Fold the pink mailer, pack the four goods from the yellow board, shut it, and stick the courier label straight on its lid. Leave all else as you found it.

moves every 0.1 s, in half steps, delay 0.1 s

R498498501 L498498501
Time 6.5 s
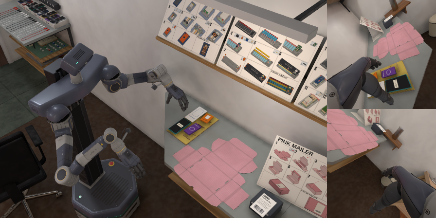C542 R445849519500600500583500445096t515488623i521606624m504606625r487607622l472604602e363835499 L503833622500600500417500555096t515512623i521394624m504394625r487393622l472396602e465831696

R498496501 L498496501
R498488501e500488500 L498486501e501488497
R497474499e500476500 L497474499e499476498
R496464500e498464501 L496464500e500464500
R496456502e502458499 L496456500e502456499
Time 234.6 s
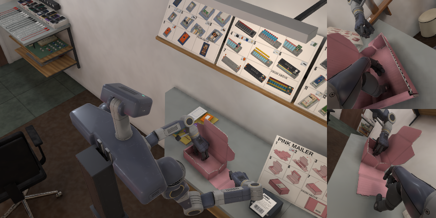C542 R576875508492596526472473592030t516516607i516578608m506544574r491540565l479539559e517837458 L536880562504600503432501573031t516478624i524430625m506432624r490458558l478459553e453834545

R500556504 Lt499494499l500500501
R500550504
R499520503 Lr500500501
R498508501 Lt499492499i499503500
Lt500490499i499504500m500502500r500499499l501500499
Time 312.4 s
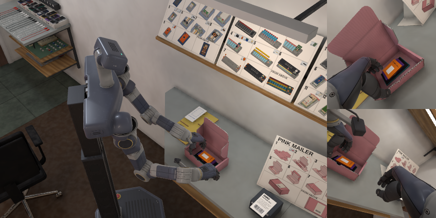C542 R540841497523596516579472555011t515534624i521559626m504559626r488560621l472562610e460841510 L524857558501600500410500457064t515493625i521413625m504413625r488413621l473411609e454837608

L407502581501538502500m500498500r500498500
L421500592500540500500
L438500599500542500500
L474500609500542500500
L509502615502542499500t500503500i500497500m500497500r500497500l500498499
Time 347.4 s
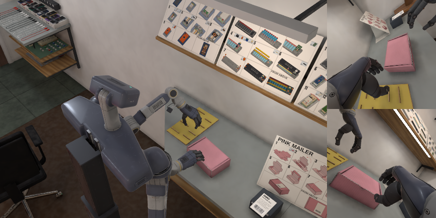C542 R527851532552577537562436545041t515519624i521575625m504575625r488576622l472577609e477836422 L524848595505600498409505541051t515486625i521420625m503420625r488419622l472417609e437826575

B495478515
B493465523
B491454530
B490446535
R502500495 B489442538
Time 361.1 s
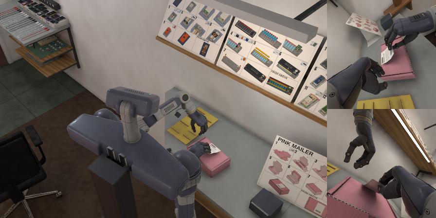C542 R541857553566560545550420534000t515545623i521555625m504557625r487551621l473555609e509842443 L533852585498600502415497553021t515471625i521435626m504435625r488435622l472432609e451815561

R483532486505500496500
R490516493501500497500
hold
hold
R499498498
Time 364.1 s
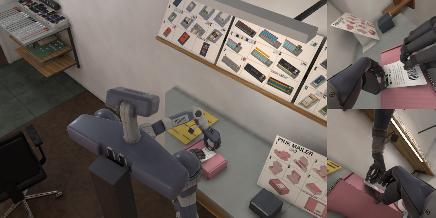C542 R531861546568557547547418532024t515524624i521563625m504564625r487564622l473566609e512842440 L550864565498600501416498554020t515471625i521437625m504435625r488435622l472432609e461817552

Rt500505500 Li499493501
Rt500505500
hold
hold
Lm500498501
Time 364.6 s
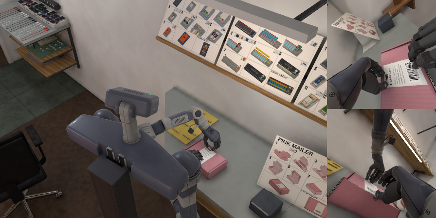C542 R529861545568557546547418532019t515529624i521563625m504564625r487564622l473566609e512842440 L550864565498600501416498554021t515471625i521436625m504434625r488435622l472432609e461817552

R500498500 Li500493501m500499501
R501498502
hold
hold
Lm500499501
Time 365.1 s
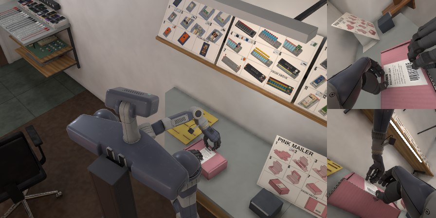C542 R529860545568557546547418532019t515529624i521563625m504564625r487564622l473566609e512842440 L550864565498600501416498554022t515471625i521435625m504435625r488435622l472432609e461817552

Lt500499500
R495492494t500498500i500503500m500503500r500503500l500503500 L495512498
R484478485 L490510492501498502500i501495502
R485468472497498503500t500495500i500506500m500505500r500505500l500505500 L484510485m500500501
R499466461493496508500 L480508481
R519468451490494511500t500495500i500505500m500505500r500505500l500505500e543486449 L476510478
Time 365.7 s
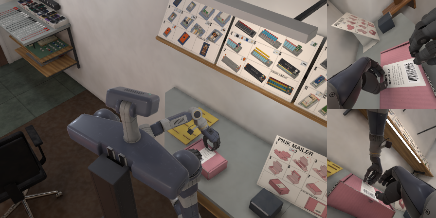C542 R527855540565561546549420535028t515525624i521569625m504568625r487569622l473571609e516841436 L549864563499600502415498553022t515471625i521433626m504434626r488435622l472432609e458820551

R536472444487490515500 L476510478t500501500i501498500
R541472441486488517500t500495500i500505500m500505500r500505500l500506500 L474510477m500501499
R545474440484490518500m500504500 L470510474i501499500
R545474440484490518500t500494500i500505500m500506500r500505500l500506500 L466510474i501500500m500501499
R545472440486490517500m500504500 L461510474e467522491
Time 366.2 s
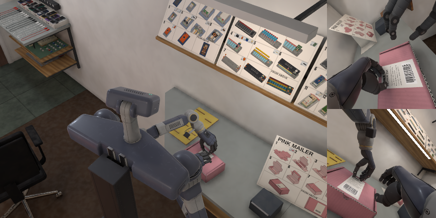C542 R538848524549576542557436551041t515519624i521575625m504575625r487575622l473578609e528832416 L543864557499600502415498553023t515471625i521433626m504435626r488435622l472432609e452825548

R543472440486488517500t500494500i500505500m500505500r500505500l500505500e533444425 L459512473i500501500
R544474442484488518500e530436427 L461512472
R534478454487492515500e520444442 L461512472500500504500
R516488477494496507500e507472472 L461512474
R502496495 L466510478i501500500
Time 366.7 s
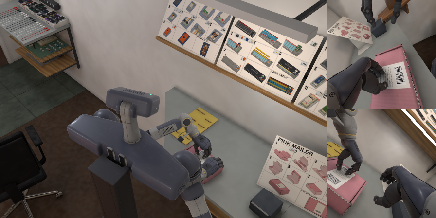C542 R548842511534587536560450563051t515514624i521580625m504580625r487580622l473583609e535818399 L535864550498600502415498552021t515472625i521435625m504436625r488435622l472432609e444831544

L477510489
L488498497
L490474502m500499501
L485448511500498500500t500502500i500497501m500497501r500498500l500498500
L472436524501492497500i499498500m500498500
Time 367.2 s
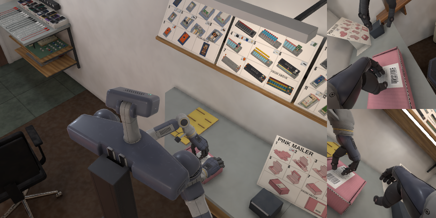C542 R548842511534587536560450563052t515513624i521580625m504580625r487580622l473583609e535818399 L531859550497600502415497552022t515472625i522434626m504435626r488434622l472432609e442832544

L461444534498488496500t500504500i499496500m500496500r500495500l500496500
L458464537498486496500
L459480539498486496500t500505500i500495500m500495500r500495500l500495500
L460484538498486496500i500497500
L461484536498484496500t500505500i500495500m500495500r500495500l500495500
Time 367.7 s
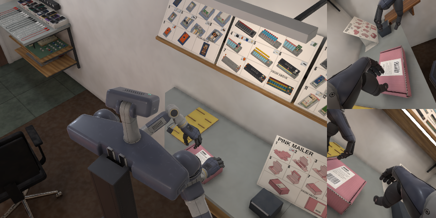C542 R548842511534587536560450563052t515513624i521580625m504580625r487580622l473583609e535818399 L520849560502600500408501540034t515477625i521428626m504429626r488428622l472426610e436833544

L460486536498484496500
L460484538498486496500t500505500i500495500m500495500r500495500l500495500
L460484536498486496500t500504500
L460486536498486496500t500506500i500495500m500495500r500495500l500495500
L461484536498484496500
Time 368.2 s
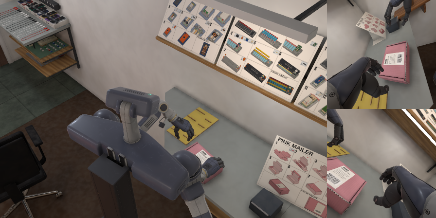C542 R548842511534587536560450563052t515513624i521580625m504580625r487580622l473583609e535818399 L510845571506600499404506526046t515484625i521422626m504422626r488422622l472420610e431835542

L461484536498484496500t500505500i500495500m500495500r500495500l500495500
L460486536500486496500
L468488530500488496500
L484494514
L496498502
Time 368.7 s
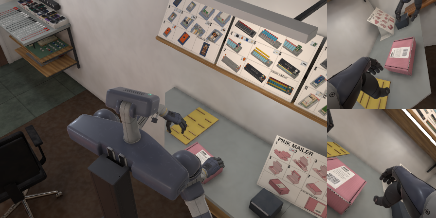C542 R547842511534587536560450563052t515513624i521580625m504580625r487580622l473583609e535818399 L502842579509600499402509515056t515489625i521417626m504418626r488417622l472415610e428836541

hold
hold
hold
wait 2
R497500497
hold
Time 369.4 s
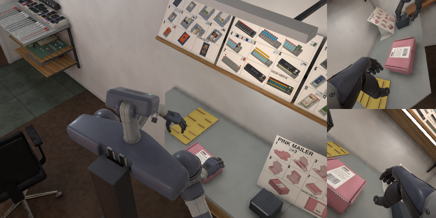C542 R547842511534587536560450563052t515513624i521580625m504580625r487580622l473583609e535818399 L502842579509600499402509515056t515489625i521417626m504417626r488417622l472415610e428836541

R497498499
hold
L500500496500502500500t500498500i500502500m500502500r500502500l500502500
L524512460502514504500t501494500l500503500
L549528420502528508500t500497500m500503500l500501500
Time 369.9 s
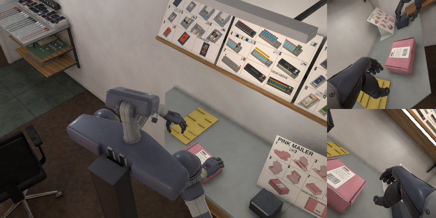C542 R547842511534587536560450563052t515513624i521580625m504580625r487580622l473583609e535819399 L504843575508600499402508520053t515487625i521419626m504419626r488418622l472417610e429836541

L562536401502534510500t501494499i500503499r500504500l500503500
L564536400504536509500t501483497i500510499m500506499r500506500l500505500
L561538403503532507500t500497500i500505500m500505500l500503500
L557542409503528505500t500490499i500506500m500505499l500503500
L545552426502518504500t499507501i500499500m500501500
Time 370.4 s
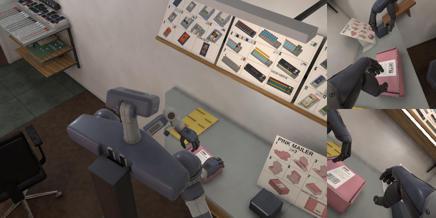C542 R547842511534587536560450563052t515513624i521580625m504580625r487580622l473583609e535819399 L520853551499600500411499547035t515476624i521426625m504425625r488424622l472421610e435835540

L533558447500508500500i500499500e504504489
L517552470
L504538489
L497520499
hold
